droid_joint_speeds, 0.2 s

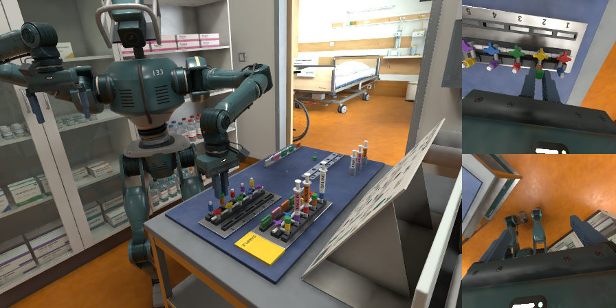R joints 130 52 -102 115 -60 98 -117, 361 -208 312, 0 0 -100, 0 -100 0, 110. L joints 94 34 -105 80 -84 77 -109, 539 191 81, 0 0 -100, 44 -90 0, 14. Torso joints 386. Base. Camera 1206 87 465, -91 19 -37, 23 97 -7

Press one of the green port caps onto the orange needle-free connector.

[0.00, 0.00, 0.00, 0.00, 0.00, 0.00, 0.00, 0.00, 0.00, 0.00, 0.00, 0.00, 0.01, 0.01, 0.00, 0.78, 0.001, 0.000, 0.000, 0.00]
